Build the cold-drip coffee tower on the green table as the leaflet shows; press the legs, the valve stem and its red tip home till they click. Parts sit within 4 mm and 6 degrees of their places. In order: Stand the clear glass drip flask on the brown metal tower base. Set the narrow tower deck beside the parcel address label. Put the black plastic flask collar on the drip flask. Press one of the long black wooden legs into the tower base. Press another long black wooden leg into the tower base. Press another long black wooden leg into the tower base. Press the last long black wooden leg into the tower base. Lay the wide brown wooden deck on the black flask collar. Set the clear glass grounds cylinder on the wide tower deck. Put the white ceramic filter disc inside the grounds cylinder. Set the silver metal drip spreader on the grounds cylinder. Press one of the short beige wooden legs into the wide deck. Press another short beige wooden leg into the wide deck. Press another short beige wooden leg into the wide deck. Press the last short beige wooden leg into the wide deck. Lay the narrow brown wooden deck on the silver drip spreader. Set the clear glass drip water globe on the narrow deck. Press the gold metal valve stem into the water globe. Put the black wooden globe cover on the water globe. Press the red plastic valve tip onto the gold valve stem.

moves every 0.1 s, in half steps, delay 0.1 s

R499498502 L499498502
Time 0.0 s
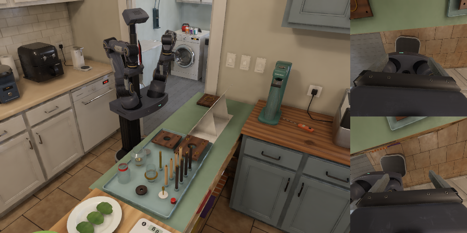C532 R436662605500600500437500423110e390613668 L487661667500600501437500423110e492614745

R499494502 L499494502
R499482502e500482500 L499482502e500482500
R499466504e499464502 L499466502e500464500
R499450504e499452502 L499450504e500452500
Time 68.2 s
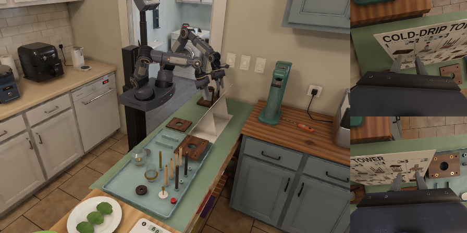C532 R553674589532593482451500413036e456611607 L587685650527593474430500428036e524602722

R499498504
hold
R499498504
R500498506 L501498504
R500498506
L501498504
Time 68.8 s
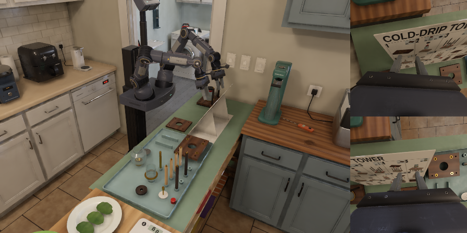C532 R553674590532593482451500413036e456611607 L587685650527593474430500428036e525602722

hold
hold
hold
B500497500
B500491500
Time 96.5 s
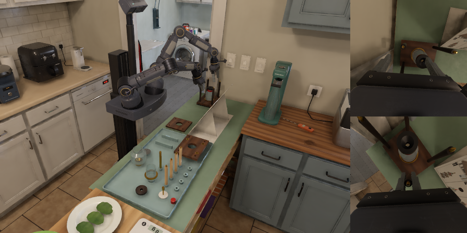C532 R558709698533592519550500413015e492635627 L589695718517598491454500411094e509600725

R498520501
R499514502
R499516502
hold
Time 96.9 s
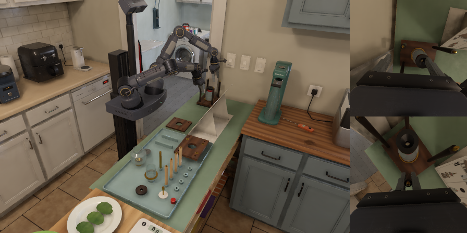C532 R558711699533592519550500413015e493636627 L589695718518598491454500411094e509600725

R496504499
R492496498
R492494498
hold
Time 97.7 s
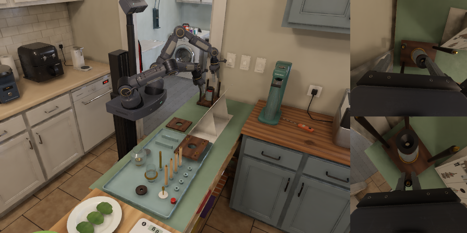C532 R558711699533592519550500413015e493636627 L589695719517598491454500411094e509600725

hold
R498498499 L498498499
hold
hold
R496498499
R496498499500500500516
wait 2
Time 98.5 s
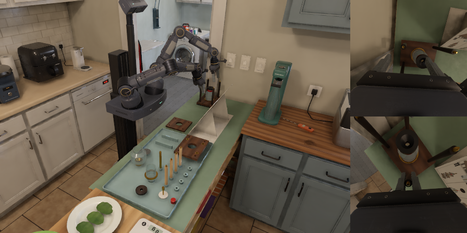C532 R558711699533593519550500413015e493636627 L589695719517598491454500411094e509600725

hold
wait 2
R498494499
R496472499
R494448498
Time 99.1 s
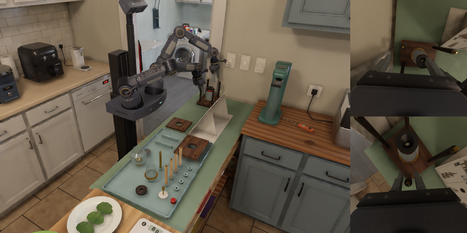C532 R558711699533593519550500413031e493636627 L589695718517598491454500411094e509600725

R494430498501500498500
R494424498
R495418495
R490422483 L495496495
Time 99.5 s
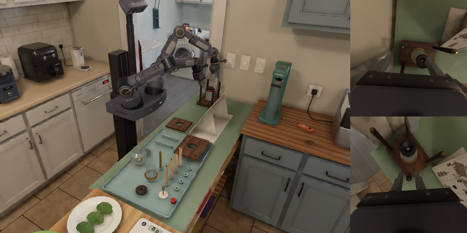C532 R558699698533592519550500413031e490631627 L589695718517598491454500411094e509600725

R479448447e481472449 L490492476
R467476408e472472412 L481488449
R462498388 L473484418
R460502387 L466484397
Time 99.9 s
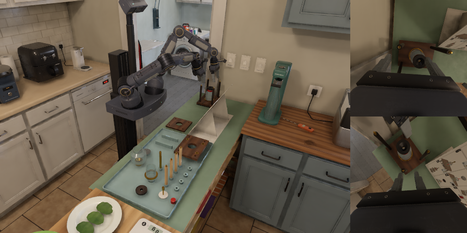C532 R555688691533592519550500413031e485624617 L588694716518598491454500411094e508599724

R458504387 L462484388
R458504387 L461488386
R458502387e446490410 L461492384
R460502387e442494416 L461498386
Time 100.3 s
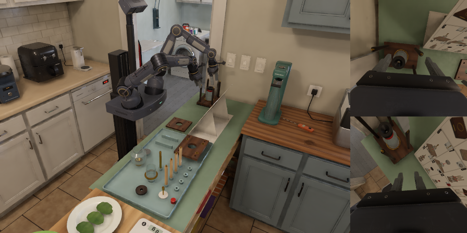C532 R547689665534592519550500413031e475619598 L581691692518598491454500411094e504597718

R462504388 L462502388
R461504386 L461506386
R460504389 L462508388498500499500
R460504389e430502439 L462514388
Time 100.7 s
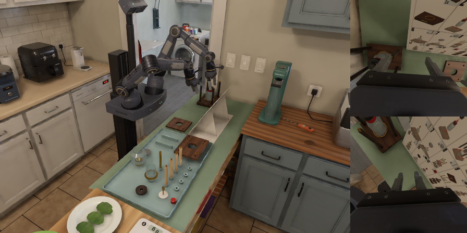C532 R540690645534592519550500413031e462617582 L575692671518598492455501411094e504597709

R460504389e429506443 L464518389
R460504387 L465522387
R462502390 L466526391
R460504387 L465534399
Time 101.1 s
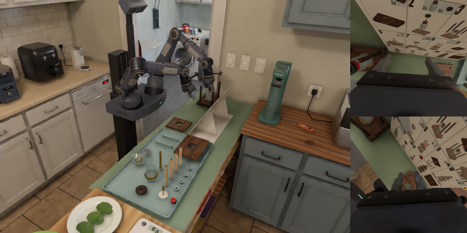C532 R533691622534592519550500413031e446617570 L568695648518598491455500411094e505599695

R460504387e431514462 L475542431
R462504390 L488542468
R462504390 L496526491
R463504392
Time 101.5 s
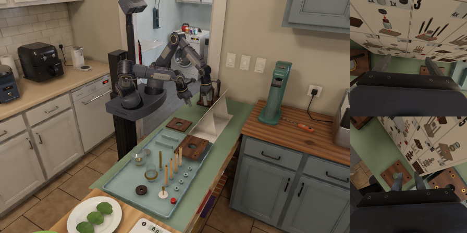C532 R524692596534592520550500413031e431619563 L563704630518598491455500411094e506604683

R462504390
R462502390e454526477
R462504390 L499500502
R460504389
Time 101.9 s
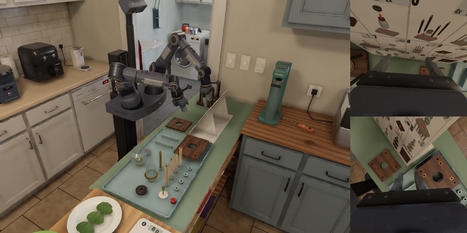C532 R518692576534592519550500413031e420622559 L562705630518598491455500411094e506604683

R462504390
R460504387 L499498504
R463504392e485536477
R460504389
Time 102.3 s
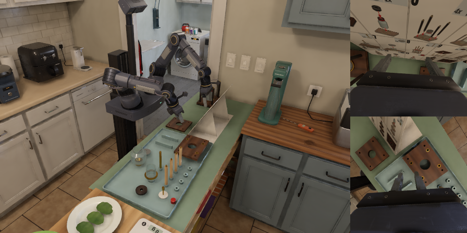C532 R510693553534592520550500413031e414627555 L562705630518598491455500411094e506604683

R462504390
R464504399
R472502420
R479500440
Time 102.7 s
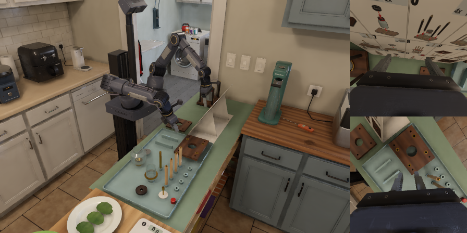C532 R502695527534592520550500413031e412634551 L562705630518598491455500411094e506604683

R491498473
R496498493
hold
R499498504500500500500
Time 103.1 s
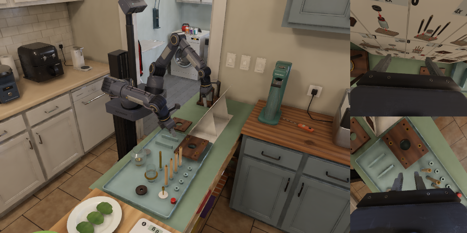C532 R499695519533592519550500413031e413637550 L562705630518598491455500411094e506604683

hold
hold
R501498504 L501500504
R503498505
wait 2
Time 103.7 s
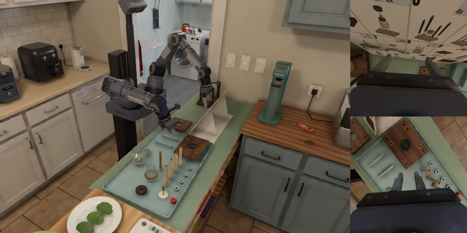C532 R499695519533592520550500413031e413637550 L563705630518598491455500411094e506604683

L499498504
R499496504
B500498500
B500491500
B500479500
B500467500
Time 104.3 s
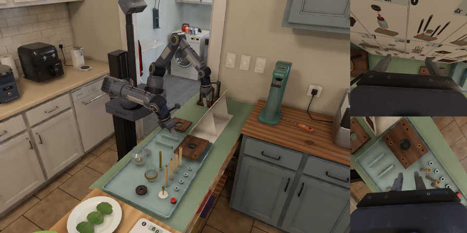C532 R499695519533592519550500413031e413637549 L562705629518598491455500411094e506604682

B500456500
B500446500
B500439500
B500434500
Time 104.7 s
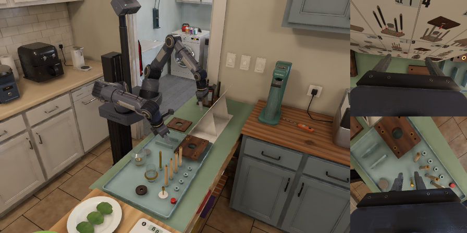C532 R489695501533592520550500413031e405637534 L552705612518598491454500411094e497604668

B500431500
B500430500
B500430500
B500433500
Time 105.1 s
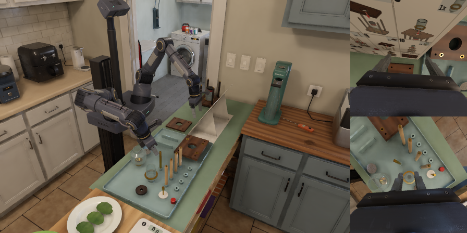C532 R475695477533592520550500413031e391637510 L538705588518598491455500411094e484604644

B500439500
B500446500
B500457500
B500467500
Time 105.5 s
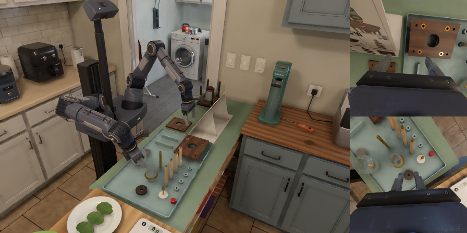C532 R463695456534592520550500413031e378637488 L526705566518598491455500411094e471604622

B500478500
hold
hold
hold
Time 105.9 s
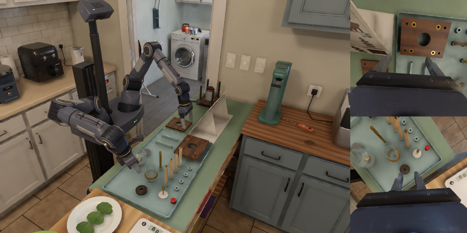C532 R459695449534592520550500413031e373637480 L522705560518598491455500411094e466604613

L499498502
hold
hold
hold
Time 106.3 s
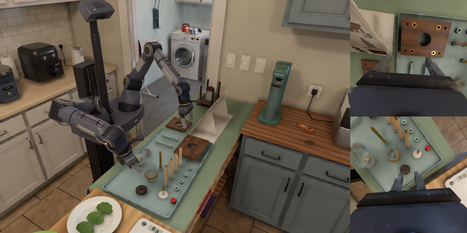C532 R459695449533592520550500413031e373637480 L523705560518598491455500411094e466604613

hold
L499508487
L499518466
L497534441
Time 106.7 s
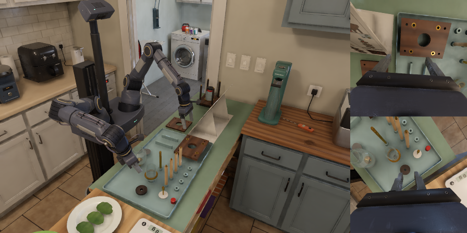C532 R459695450533592520550500413031e373637480 L523706558518598491455500411094e466605613

L497542427
L496548416
L497548412
L497548414
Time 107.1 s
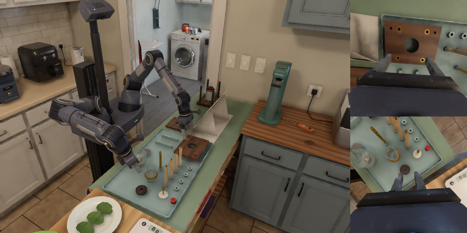C532 R460695450533592520550500413031e373637480 L522715543518598491455500411094e469613600

L498546418
L497538435
L498526454
L500512477
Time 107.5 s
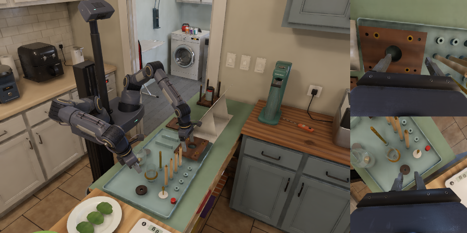C532 R460695449533592520550500413031e373637480 L522723528518598491455500411094e470627588

hold
hold
L499498504
L497502503
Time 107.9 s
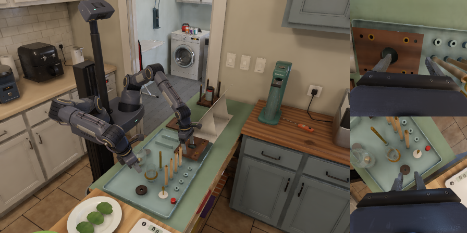C532 R460695450533592520550500413031e373637480 L522725525518598491455500411094e470629586

L495518503499500502500
L493534502
L495540503
L497536503
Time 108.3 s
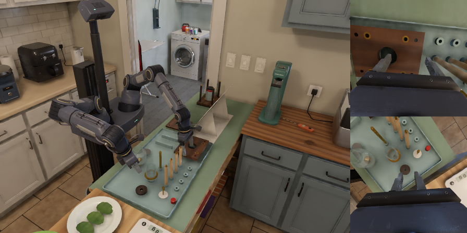C532 R460695450533592520550500413031e373637480 L521730525517598491454500411094e471631585

L499520504
hold
hold
L499498504500502500460
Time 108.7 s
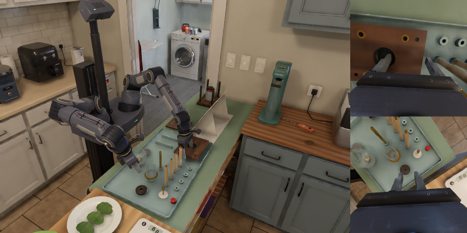C532 R460695450533592520550500413031e373637480 L521734525517598491455500411094e472634584

L499498502500502500460
L499498502500500500460
L499498502500500500460
L499498504500500500460
